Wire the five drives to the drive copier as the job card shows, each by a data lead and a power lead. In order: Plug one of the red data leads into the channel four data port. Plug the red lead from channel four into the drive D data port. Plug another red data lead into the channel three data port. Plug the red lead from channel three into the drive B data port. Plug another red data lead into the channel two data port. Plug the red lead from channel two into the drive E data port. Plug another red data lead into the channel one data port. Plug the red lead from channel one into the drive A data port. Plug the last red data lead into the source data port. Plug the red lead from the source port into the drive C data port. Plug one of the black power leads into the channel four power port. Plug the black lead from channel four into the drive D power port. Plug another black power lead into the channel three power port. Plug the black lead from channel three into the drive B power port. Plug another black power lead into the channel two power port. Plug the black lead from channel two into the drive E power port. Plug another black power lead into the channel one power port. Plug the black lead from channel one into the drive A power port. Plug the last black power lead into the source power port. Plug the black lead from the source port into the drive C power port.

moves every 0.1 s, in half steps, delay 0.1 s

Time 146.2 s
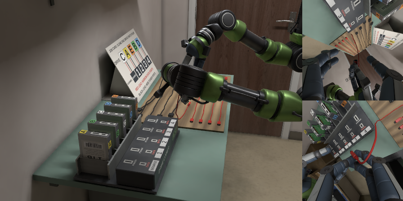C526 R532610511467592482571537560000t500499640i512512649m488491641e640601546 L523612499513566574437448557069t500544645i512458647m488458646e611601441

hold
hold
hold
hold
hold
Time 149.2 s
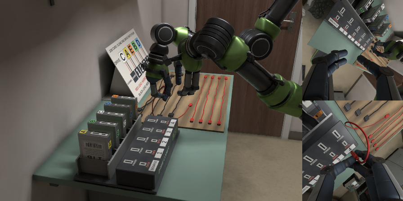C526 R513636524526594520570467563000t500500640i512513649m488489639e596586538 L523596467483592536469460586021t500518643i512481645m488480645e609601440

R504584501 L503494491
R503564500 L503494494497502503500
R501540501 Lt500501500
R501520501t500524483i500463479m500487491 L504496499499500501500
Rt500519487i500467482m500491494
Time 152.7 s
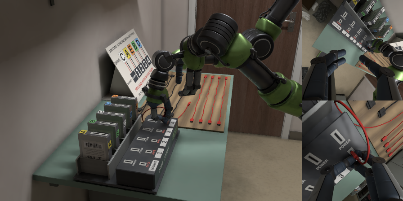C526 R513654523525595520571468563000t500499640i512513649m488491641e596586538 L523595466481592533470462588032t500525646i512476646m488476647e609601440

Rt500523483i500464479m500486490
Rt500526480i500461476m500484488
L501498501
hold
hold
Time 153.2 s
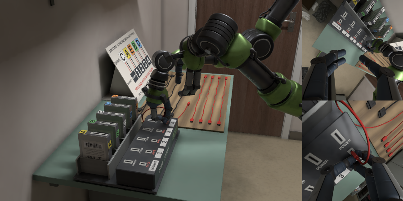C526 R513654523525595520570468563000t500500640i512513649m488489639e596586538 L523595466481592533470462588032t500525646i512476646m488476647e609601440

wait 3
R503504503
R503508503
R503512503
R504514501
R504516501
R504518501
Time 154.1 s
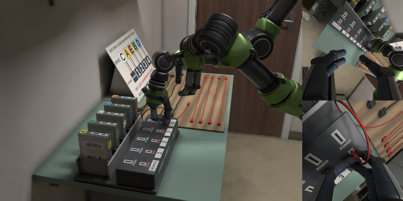C526 R513655523525595520571468563000t500500639i512513649m488489639e596586538 L523595466481592533470462588032t500525646i512476646m488476647e609601440

R506520503
hold
hold
hold
hold
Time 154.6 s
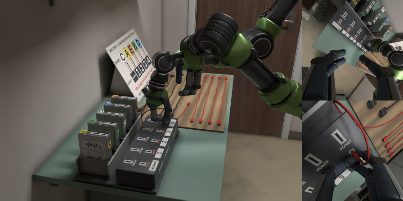C526 R513655523525595520571468563000t500502639i512514649m488489639e596586538 L523595466481592533470462588032t500525646i512476646m488476647e609601440

hold
L497500503
R504518504497500500500
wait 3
R506512506
R506506506
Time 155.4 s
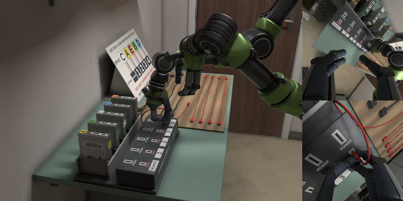C526 R513655523524595520571468563000t500502639i512515649m488489639e596586538 L523595466481592533470462588032t500525646i512476646m488476647e608601440

R506500506
R506496503
R506496503
R506496503
Rt500523483i500462478m500488491
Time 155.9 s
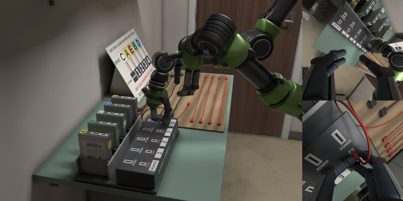C526 R513655523525595519571469563000t500501639i512514649m488488639e597587538 L522595466481592533470462588032t500525646i512476646m488476647e608601439

Rt500519488i500466482m500491495
Rt500514491i500470485m500495497
Rt500518489i500467483m500492495
Rt500521485i500465481m500489492
Rt500518488i500468483m500491494
Rt500521485i500465480m500489492 L506500503
Rt500524482i500462478m500486490 L507498501
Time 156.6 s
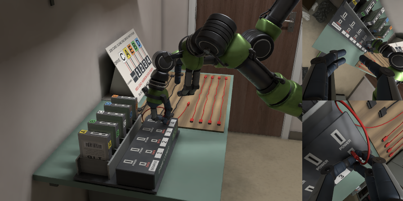C526 R513655523525595519571469564000t500500640i512513649m488489640e597587538 L523595466481592533470462588032t500525646i512476646m488476647e608601440

Rt500526480i500461476m500485489
hold
hold
hold
R503500500
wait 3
Rt500486507i500503499
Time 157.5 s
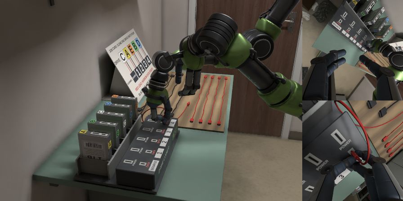C526 R513655523525595519571469563000t500500640i512513649m488488639e597587538 L523595466481592533470462588032t500525646i512476646m488476647e609601440

Rt500475510i500517500
Rt500479509i500516499m500487490
Rt500492503i500515499
Rt500496502i500500499
Rt500498501i500494499
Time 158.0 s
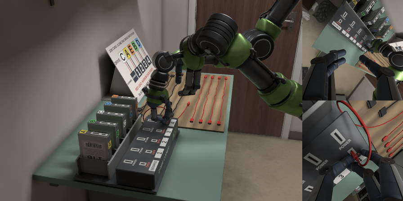C526 R513655523525595519571469563000t500494643i512529648m488485638e597587538 L523595466481592533470462588032t500525646i512476646m488476647e609601440

Rt500499501
Ri500495499
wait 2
R503496503
hold
R501494501
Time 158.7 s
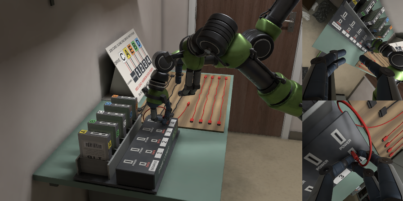C526 R513655523525595519571469563000t500495643i512521647m488485638e597587538 L523595466481592533470462588032t500525646i512476646m488476647e609601440

R503496500
hold
hold
hold
Rt500496503
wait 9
R501498499
R501496499
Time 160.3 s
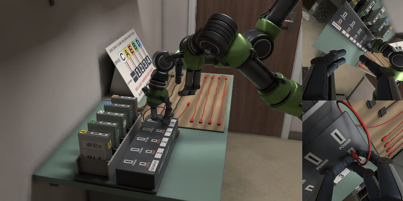C526 R513654523525595519571469563000t500495643i512521647m488485639e597587538 L523595466481592533470462588032t500525646i512476646m488476647e609601440

R501494499
hold
hold
hold
R501494501
R501492501
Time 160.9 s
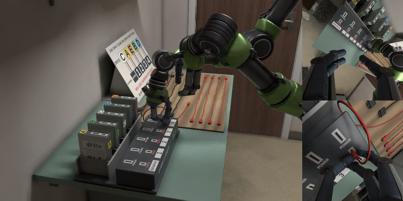C526 R513654523525595519571469563000t500495643i512521647m488485639e597587538 L523595466481592533470462588032t500525646i512476646m488476647e609601440

R501490501
R501490501
R501490501
R501490501
hold
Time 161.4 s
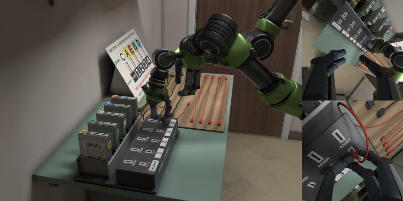C526 R513652523525595519571469563000t500495643i512521647m488485639e597587538 L523595466481592533470462588032t500525646i512476646m488476647e609601440

hold
hold
hold
Rt500517490i500481496
Ri500473488
Ri500474487
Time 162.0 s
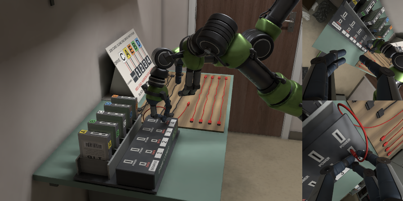C526 R513652523525595519571469563000t500498641i512515646m488487639e597587538 L523595466481592533470462588032t500525646i512476646m488476647e609601440

Ri500474487
Rt500517489i500475486
Rt500522485i500475486
hold
hold
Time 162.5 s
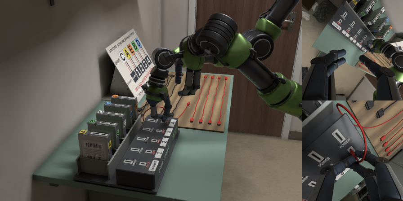C526 R513652523525595519571469563000t500499640i512513645m488487639e597587538 L523595466481592533470462588032t500525646i512476646m488476647e609601440

Rt500520486
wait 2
R500500503
R500502506
R500506506
R501510504
R501512504
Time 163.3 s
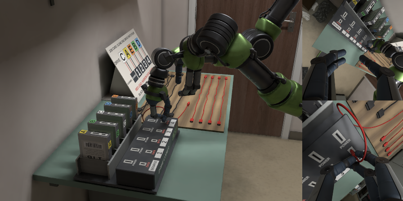C526 R512652523525595519571469563000t500500640i512514645m488487639e596586538 L523595466481592533470462588032t500525646i512476646m488476647e609601440

R501516504
R503518503
R504522504 L500500503
R504524504
R504524504
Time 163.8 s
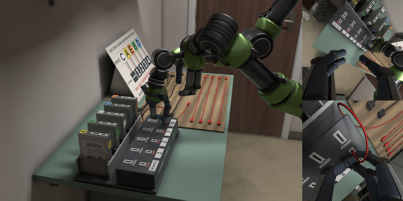C526 R512653523524595519571469563000t500501638i512515644m488487639e596586538 L524595466481592533470462588032t500525646i512476646m488476647e609601440

R506522506
hold
hold
R507510504
R507504504
R507498504
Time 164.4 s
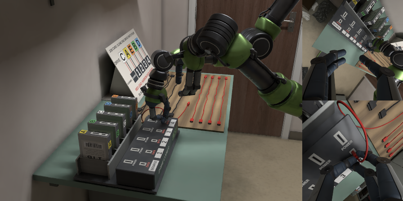C526 R512654523524595519571469563000t500501638i512515644m488487638e595586538 L523595466481592533470462588032t500525646i512476646m488476647e609601440

R507494504
hold
hold
hold
R506496503
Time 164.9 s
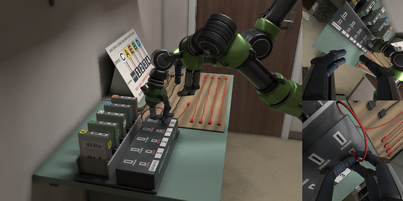C526 R512653523525595519571469564000t500500639i512515645m488487638e596586538 L523595466481592533470462588032t500525646i512476646m488476647e609601440

hold
Rt500479507i500504502m500525507
R504498501t500463507i500514502m500539508
R504500501t500458506i500524502m500543508
Rt500472504i500519501m500537507
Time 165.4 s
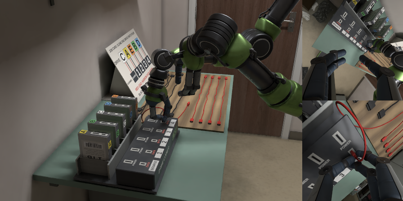C526 R512653524525595519571469563017t500480645i512522646m488507644e596586538 L523595466481592533470462588032t500525646i512476646m488476647e609601440

Ri500508500
Rt500493501i500500499
R503500500
R503488500t500492501
R503476500t500491501
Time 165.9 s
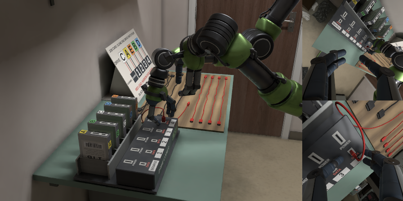C526 R512652524524595519571469563047t500469645i512534646m488533647e596586539 L523595466481592533470462588032t500525646i512476646m488476647e609601440

R503466500
R503444500t500501500
R503416500t500504500
R503386500t500505500
R501368501
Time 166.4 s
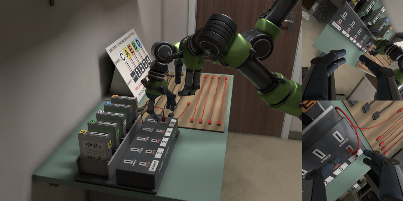C526 R512644524524595519571469563053t500463646i512533646m488533647e597587539 L523595466481592533470462588032t500525646i512476646m488476647e609601440

R504358504
R506356511500502500500
R515364528499504501500
R523378553496508501500
R534416583493514502500
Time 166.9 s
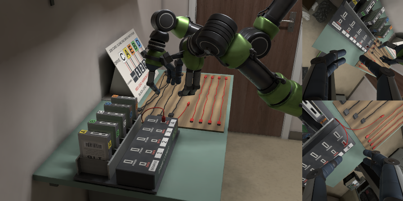C526 R513617525524595519572470563050t500466646i512533646m488533647e594585539 L523595466481592533470462588032t500525646i512476646m488476647e609601440

R543464608490518499500
R547510624490520499500
R548542625491522497500
R548562622493522499500
R548572620493522502500
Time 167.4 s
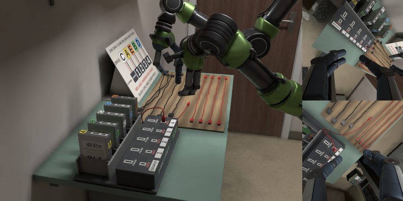C526 R521611547525596509580474555050t500466646i512533646m488533647e601590550 L523595466481592533470462588032t500525646i512476646m488476647e609601440

R550576615494522503500
R548578614494522506500
R550580612497524509500
R551580611499524510500
R552580610502524513500
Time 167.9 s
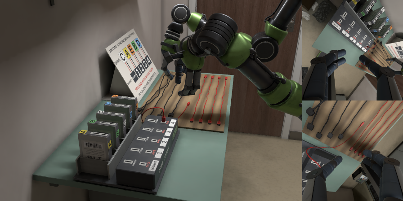C526 R530625568523597501587478544050t500466646i512533646m488533647e612594555 L523595466481592533470462588032t500525646i512476646m488476647e609601440

R552580610503524517500
R555580610504526518500
R557578608509526520500
R555574601512526520500
R551566591513524518500
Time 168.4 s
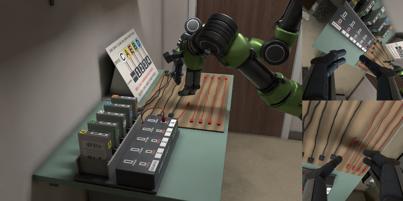C526 R541643593512599500596489526050t500466646i512533646m488533647e628599557 L523595466481592533470462588032t500525646i512476646m488476647e609601440

R541548570510518515500
R526528542
hold
hold
hold
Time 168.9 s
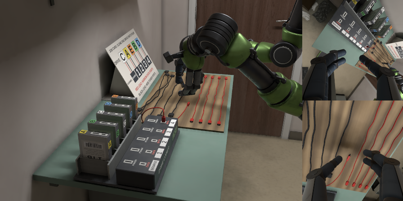C526 R547651604504600504599496516050t500466646i512533646m488533647e633600556 L523595466481592533470462588032t500525646i512476646m488476647e609601440

hold
hold
hold
R501498499
R500498497 L503498497
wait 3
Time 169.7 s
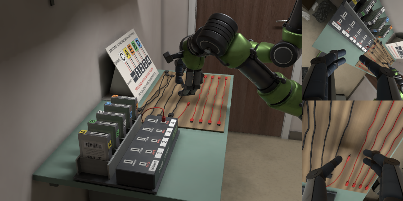C526 R547651604504600504599496516050t500466646i512533646m488533647e633600556 L523595466481592533470462588032t500525646i512476646m488476647e609601440

Rt500510500i500491501m500492500
Ri500485502m500490500
Ri500484502
Ri500482500
Ri500487499
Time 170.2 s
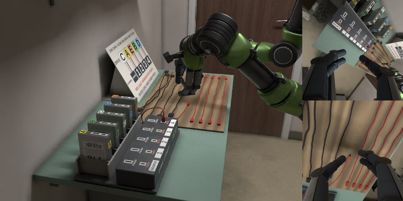C526 R547651604504600504599496516027t500476646i512517648m488524647e633600556 L523595466481592533470462588032t500525646i512476646m488476647e609601440

Ri500491498
hold
hold
hold
R496514482500504500500
R491528463500508500500
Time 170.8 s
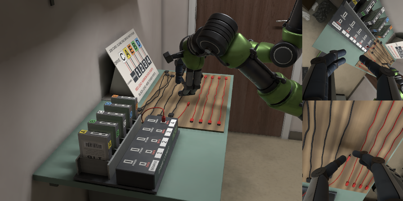C526 R546651604504600504599496516022t500476646i512508647m488523647e633600556 L523595466481592533470462588032t500525646i512476646m488476647e609601440

R488540449500510500500
R485542444501512501500
R484544442501512501500
R487544445501510501500
R491538461500508500500
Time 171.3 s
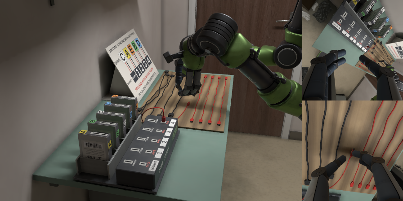C526 R543660593504600504600495508022t500476646i512508647m488523647e635600552 L523595466481592533470462588032t500525646i512476646m488476647e609601440

R497530477
R500524492
R501522499
R501520499
R500516500
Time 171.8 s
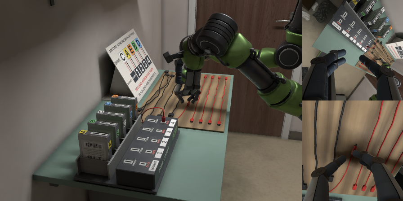C526 R542665590505600504600495506022t500476646i512508647m488523647e635600552 L523595466481592533470462588032t500525646i512476646m488476647e609601440

R496508501
R492502503
R490502504
R489502506i500501501
R489506506
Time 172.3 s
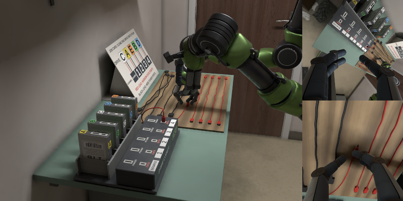C526 R541667591505600504600495506022t500476646i512507646m488523647e633600553 L523595466481592533470462588032t500525646i512476646m488476647e609601440

R490508504i500503502
R492510503i500505502
R494512503i500506503
Ri500508503
Ri500509503
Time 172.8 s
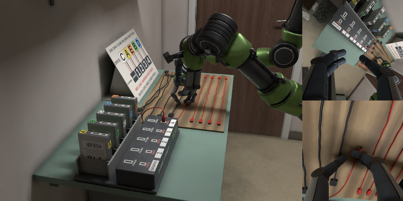C526 R538668591504600504600495506022t500476646i512506646m488523647e631600554 L523595466481592533470462588032t500525646i512476646m488476647e609601440

R504502499i500511503
R504494499i500512503
R506488497i500513503
R506482500
R510476507i500506503
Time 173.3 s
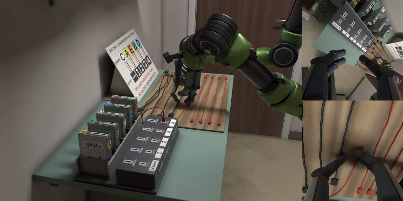C526 R538667591505600504600495506025t500476646i512514648m488523647e631600554 L523595466481592533470462588032t500525646i512476646m488476647e609601440

R513468515i500497500
R517464520i500491498
R516464521i500491497
R513474515
hold
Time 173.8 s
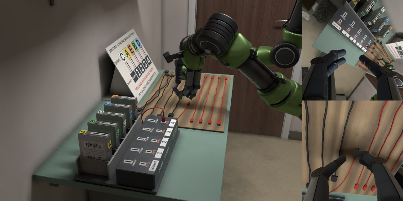C526 R541661595504600504600496506023t500476646i512509647m488523647e633600554 L523595466481592533470462588032t500525646i512476646m488476647e609601440

hold
hold
hold
R501464499
R501430499
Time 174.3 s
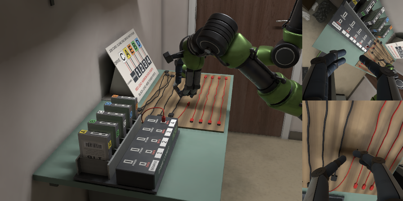C526 R541660595505600504600495506023t500476646i512509647m488523647e633600554 L523595466481592533470462588032t500525646i512476646m488476647e609601440

R501402499
R503400500
R503426500
R503458500500500500500
hold
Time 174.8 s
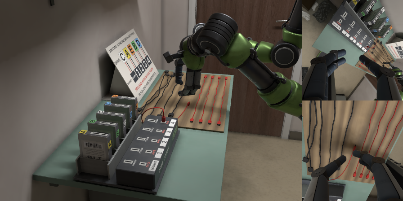C526 R541644595504600504600496506023t500476646i512509647m488523647e632600554 L523595466481592533470462588032t500525646i512476646m488476647e609601440

hold
hold
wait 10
R503524494
R504550487
R507572482
